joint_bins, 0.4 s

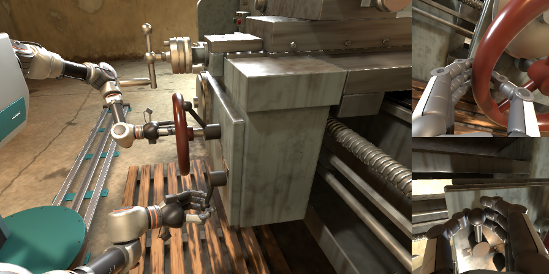R joints 58 38 -111 94 -47 -52 33, 644 -115 460, 92 33 -21, -35 94 -5, 19, tips 0 -24 144, 23 8 144, 0 13 145, -23 9 144. L joints 57 54 -113 108 -52 -77 -125, 595 272 527, 100 0 0, 1 -96 29, 24, tips 0 24 145, 23 -15 147, 0 -18 147, -23 -16 147. Torso joints 319. Camera 572 -659 989, 12 87 -48, 99 -15 -2

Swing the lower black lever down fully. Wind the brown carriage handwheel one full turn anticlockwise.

126 125 131 127 129 128 131 8 128 131 127 128 127 128 128 127 129 128 126 128 128 128 128 128 128 128 128 18 128 128 128 128 128 128 128 128 128 128 128 128 128
